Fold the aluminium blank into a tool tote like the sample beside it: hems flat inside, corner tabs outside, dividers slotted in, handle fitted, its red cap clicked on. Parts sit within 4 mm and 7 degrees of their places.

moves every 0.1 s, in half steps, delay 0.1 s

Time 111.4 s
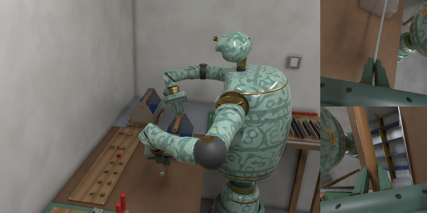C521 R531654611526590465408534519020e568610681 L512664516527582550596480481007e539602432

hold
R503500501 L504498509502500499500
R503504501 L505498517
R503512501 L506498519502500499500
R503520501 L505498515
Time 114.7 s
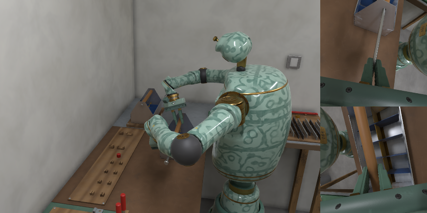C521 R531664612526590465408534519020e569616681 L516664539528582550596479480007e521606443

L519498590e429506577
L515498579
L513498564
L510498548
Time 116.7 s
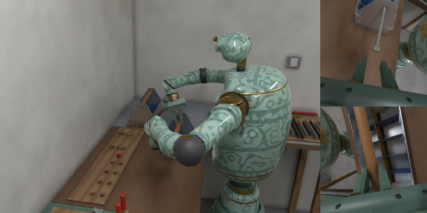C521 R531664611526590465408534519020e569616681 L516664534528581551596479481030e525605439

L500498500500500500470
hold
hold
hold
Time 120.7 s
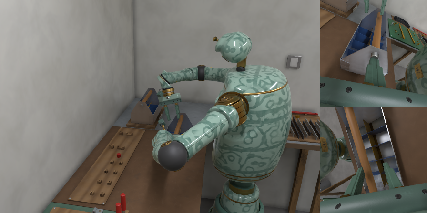C521 R521657610519591463409531528044e565611679 L522665566527544586596479481000e513616451

R426524456503538516500
R428526455503538516500
R428526455503538516496
R426526456503540516500
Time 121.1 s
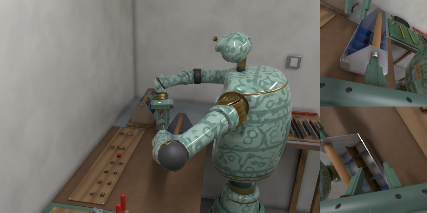C521 R505662602501593462417521552044e558615673 L522665566527544586596479481000e513616451

R427526458503540516500
R429526457503538516500
R429526457503538516500
R428526459501538517500
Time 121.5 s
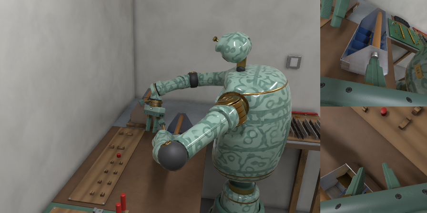C521 R490668593482593467432512573040e551618664 L522665566527544586596479481000e513616451

R428526459501538517500
R428526459503538516500
R428524459503538516500
R428524459503540516500
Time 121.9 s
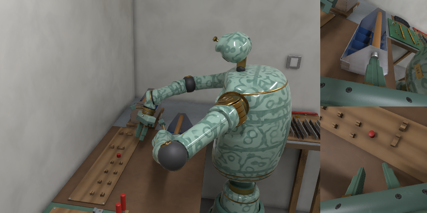C521 R475673585465590476453505588040e545621653 L522665566527544586596479481000e513616451

R431526462503538516500
R436526464502530514500
R445528469502520510500
R460528478501510506500
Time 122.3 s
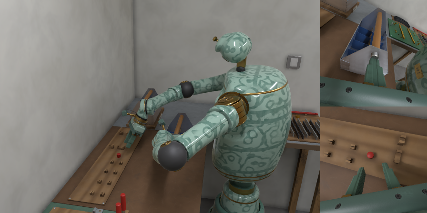C521 R461678577452587487475501597040e539623637 L522665566527544586596479481000e513616451

R475526487
R489516496
R497506499
R500502500
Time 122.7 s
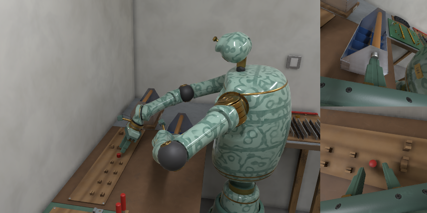C521 R457683575451586489478500597040e538626628 L522665566527544586596479481000e513616451

hold
hold
hold
R492510497
R484524494
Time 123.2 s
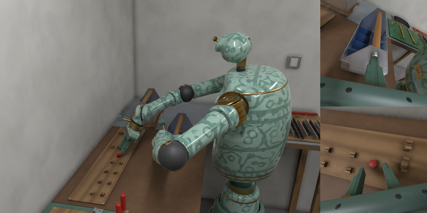C521 R456683575450586489478500597040e538626628 L522665566527544586596479481000e513616451

R481534491
R482532495
R488518498
R497506499500502500500
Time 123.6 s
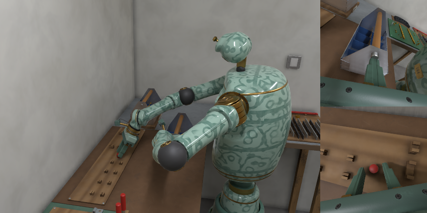C521 R453689574451586489478500597040e538628621 L522665566527544586596479481000e513616451

hold
R502500499500500500460
hold
hold
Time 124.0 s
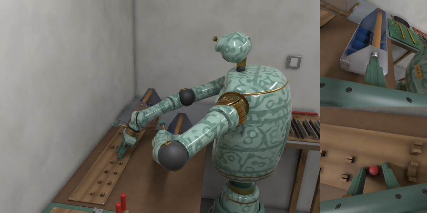C521 R452690574451586489478500598023e538628619 L522665566527544586596479481000e513616451

hold
R500492500
R500456500497504497500
R502418499491508495500
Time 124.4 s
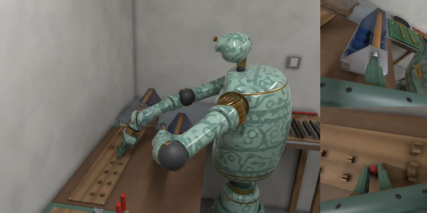C521 R452689574451586489478500598019e538628619 L522665566527544586596479481000e513616451

R504402498483512490500
R504406498477518486500e490454522
R508410503473522483500e491454526
R515414513473522483500
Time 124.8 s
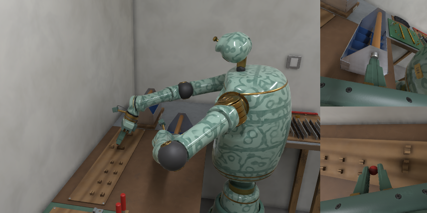C521 R453670573456588482489515598019e536621624 L522665566527544586596479480000e513616451

R527428532471520484500
R538444551470522482500
R546468565470522482500
R550486570472522482500
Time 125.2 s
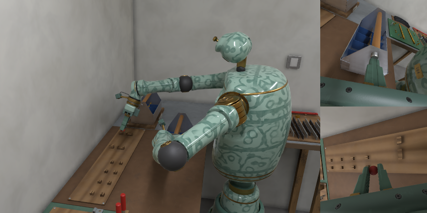C521 R459656581462588471507534594019e537615636 L522665566527544586596479480000e513616451

R551498572472522482500
R552500573472520482500
R552500573470520482500
R552502573470522482500
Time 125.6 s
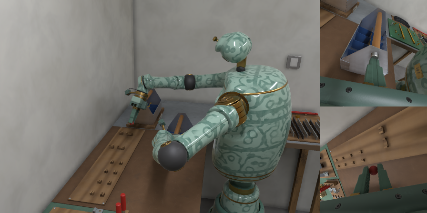C521 R469655596467585459526550583019e545619655 L522665566527544586596479481000e513616451

R552500573472522482500
R552500573472522482500
R552500573473522483500
R552500573471522484500
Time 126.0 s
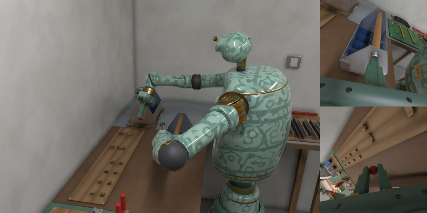C521 R479654611470579447545561566019e558622670 L522665566527544586596479481000e513616451

R551500572470520482500
R551500572470520482500
R556500567472520482500
R560504563473522483500
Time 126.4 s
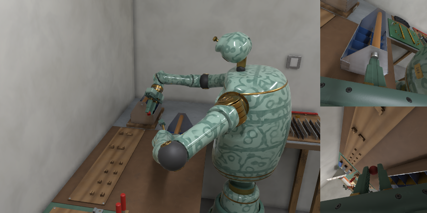C521 R489654626470571436561566545019e573625681 L522665566527544586596479481000e513616451

R568506556471522484500
R575510546471522484500
R579512535472520482500
R582516528472520482500
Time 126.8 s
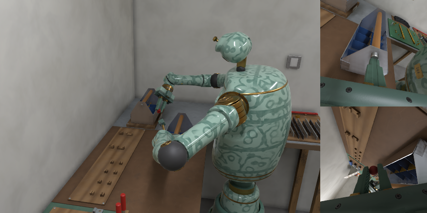C521 R504656637466561428573565521019e591626688 L522665566527544586596479480000e513616451

R583518520471520484500
R585518520471520484500
R584518518471520484500
R580516518473520483500
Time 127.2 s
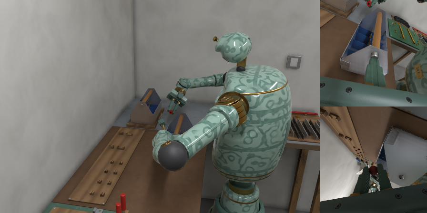C521 R521659642462550423582557497019e611624692 L522664566527544586596479480000e513616451

R571516513482514488500
R560514507491506493500
R537510495495502498500
R518506486
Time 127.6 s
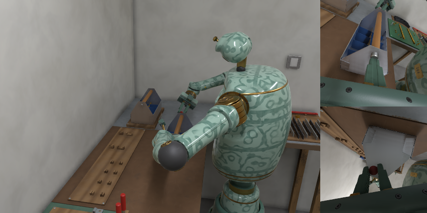C521 R535663644458544421585550483019e625617693 L522665566527544586596479481000e513616451

R505502487
hold
hold
R502500499
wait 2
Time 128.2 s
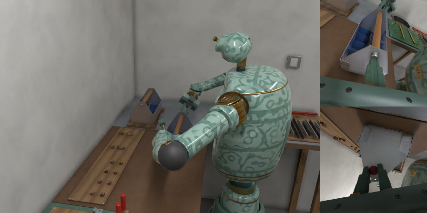C521 R536663642458544420585550483019e627616693 L522665566527544586596479481000e513616451

hold
R499498498
R498498494
R497498493
R499498492
R498498490
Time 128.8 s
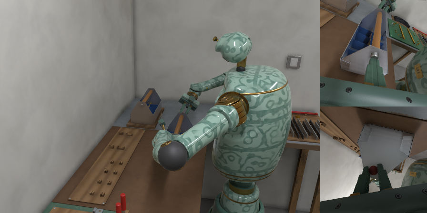C521 R535663641458544420585550483019e627616693 L522665566527544586596479481000e513616451

R497498488
R498500486
R498500486
R499498487
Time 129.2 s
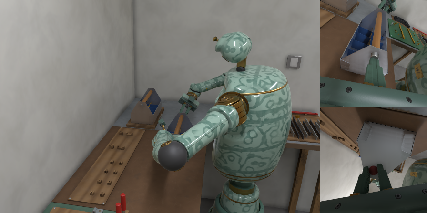C521 R535663639458544421585550483019e626617693 L522665566527544586596479481000e513616451

R499498492502500499510
R498500496502500499508
hold
R502500499
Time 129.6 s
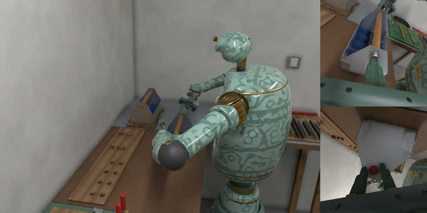C521 R534663637458544421585550483028e625617693 L522665566527544586596479481000e513616451

R503498501
R504498514
R504500524498500501500
R502504525
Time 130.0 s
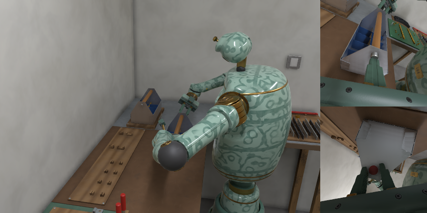C521 R535663639458544421585550483027e626616693 L522665566527544586596479481000e513616451

R499508518
hold
R501502502
hold
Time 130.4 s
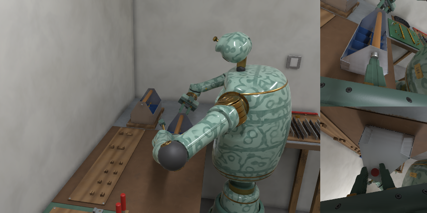C521 R535664642458544420585550483027e626617693 L522665566527544586596479481000e513616451

R500500500500500500473
R499500498
hold
hold
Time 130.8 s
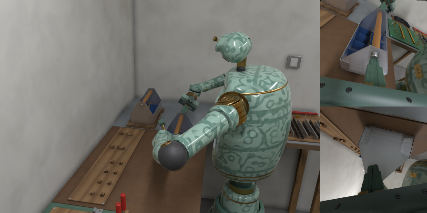C521 R535664642458544420585550483000e626617693 L522665566527544586596479481000e513616451

R500500496
R500500489 L501500502
R498500486 L502500504
R498498486 L502500510
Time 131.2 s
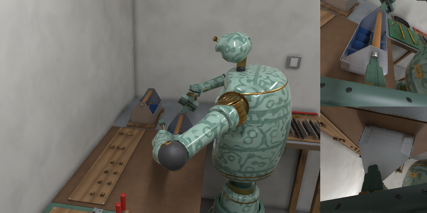C521 R534664641458544420585550482000e626617693 L522665566527544586596479481000e513616451

R498498481 L505498515
R499498477 L506498519
R498500475 L506498519
L506500519
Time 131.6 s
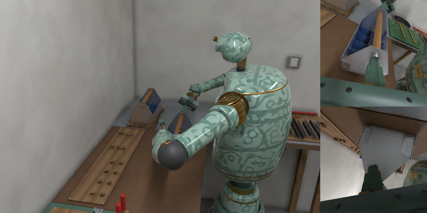C521 R534664641457545421585550482000e626617693 L522665566527545585596480481000e513616451

hold
hold
hold
R500500489 L503498507
R503500501498496501528 L501498497
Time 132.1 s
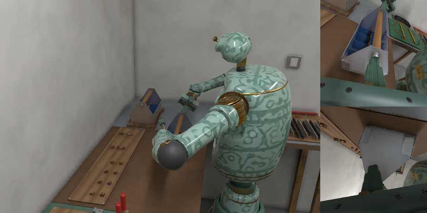C521 R534664641457545421585550482000e626617693 L522665566527545585596480481000e513616451

R500500504498498501500 L500502496
R500500504 L500500496
hold
R502500499
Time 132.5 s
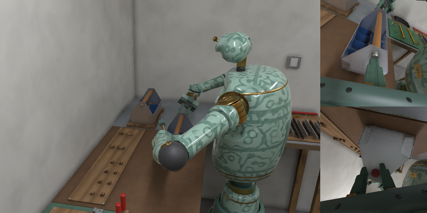C521 R534664641458544420585550483028e626618693 L522665566527544586596479481000e514617450

R501496493
R500496485
R500494480
R500494480
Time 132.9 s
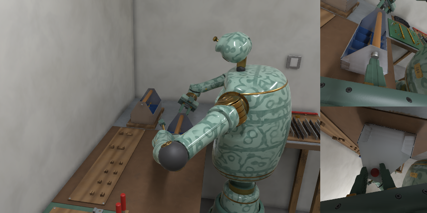C521 R534664639458544420585550483028e626618693 L522664566527544586596479481000e514617450

hold
R500498496
hold
R500498500500500500472
